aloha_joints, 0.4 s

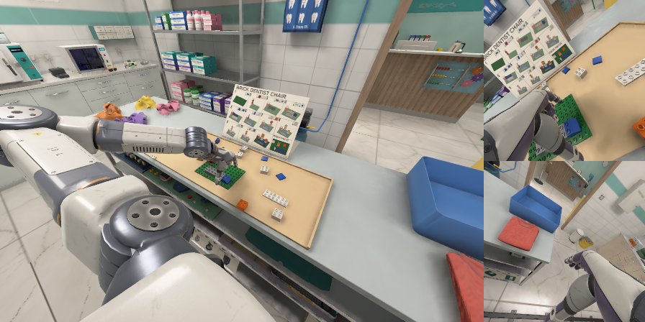R joints -50 79 98 115 94 -100 15, 351 -486 308, 0 0 -100, 100 0 0, 96, tips 15 -12 123, 21 106 124, 4 106 125, -13 107 122, -28 104 102. L joints 64 116 -80 133 60 -44 52, 356 481 65, 1 -1 -100, -95 -30 -1, 72, tips 15 12 123, 16 -106 123, 6 -44 75, -10 -40 66, -21 -39 59. Torso joints 654. Base. Head 52 39. Camera 103 67 517, 48 61 -63, 78 -62 0
[1.114, 2.029, -1.399, 2.314, 1.040, -0.759, 0.903, 0.75, 0.015, 0.012, 0.123, 0.016, -0.106, 0.123, 0.006, -0.044, 0.075, -0.010, -0.040, 0.066, -0.021, -0.039, 0.059, -0.873, 1.386, 1.716, 2.010, 1.647, -1.752, 0.261, 1.00, 0.015, -0.012, 0.123, 0.021, 0.106, 0.124, 0.004, 0.106, 0.125, -0.013, 0.107, 0.122, -0.028, 0.104, 0.102, 0.654, 0.000, 0.000, 0.000, 0.901, 0.682]

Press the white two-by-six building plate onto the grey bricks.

[1.118, 2.015, -1.379, 2.326, 1.040, -0.789, 0.921, 0.71, 0.016, 0.008, 0.124, 0.015, -0.103, 0.124, 0.006, -0.044, 0.075, -0.010, -0.041, 0.065, -0.021, -0.039, 0.059, -0.873, 1.386, 1.715, 2.010, 1.647, -1.751, 0.261, 1.00, 0.015, -0.012, 0.123, 0.021, 0.106, 0.124, 0.004, 0.106, 0.125, -0.013, 0.107, 0.122, -0.028, 0.104, 0.102, 0.654, 0.000, 0.000, 0.000, 0.901, 0.682]
